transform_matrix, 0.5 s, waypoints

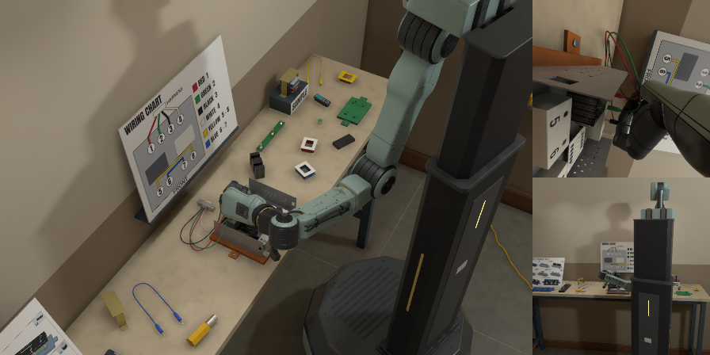R 298 400 84, 61 -67 -43, 76 64 9, 0, tips 22 44 129, 25 65 131, 8 53 78, -14 51 70. Base. Camera -658 1197 1472, 50 -47 -73, -68 -74 0
matrix: -0.217 0.763 0.609 0.298 0.379 0.640 -0.668 0.400 -0.900 0.086 -0.428 0.084; gripper: 0.000; thumb: 0.022 0.044 0.129; index: 0.025 0.065 0.131; middle: 0.008 0.053 0.078; ring: -0.014 0.051 0.070
base: 0.000 0.000 0.000

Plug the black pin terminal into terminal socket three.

matrix: -0.217 0.763 0.609 0.298 0.377 0.641 -0.669 0.399 -0.900 0.084 -0.427 0.081; thumb: 0.023 0.054 0.124; index: 0.027 0.054 0.125; middle: 0.008 0.054 0.077; ring: -0.014 0.052 0.068
